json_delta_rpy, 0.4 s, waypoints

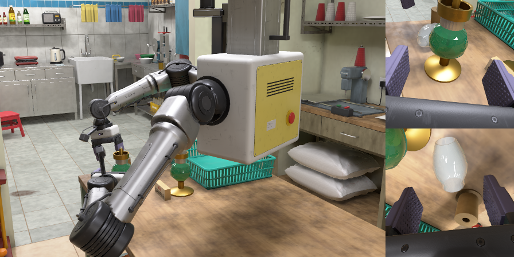R 535 82 928, -21 -7 -98, 93 30 -22, 78. L 374 202 923, 58 -81 -7, -81 -59 0, 94. Base. Camera -612 1037 1400, 60 -76 -25, -78 -62 0

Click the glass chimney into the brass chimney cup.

{"right": {"position": {"x": -15.1, "y": -3.5, "z": -69.4}, "rotation": {"roll": -0.2, "pitch": 0.5, "yaw": -1.3}}, "left": {"position": {"x": -0.2, "y": 0.2, "z": -0.1}}, "base": {"forward": -0.2, "left": 0.0, "turn_left": 0.0}}
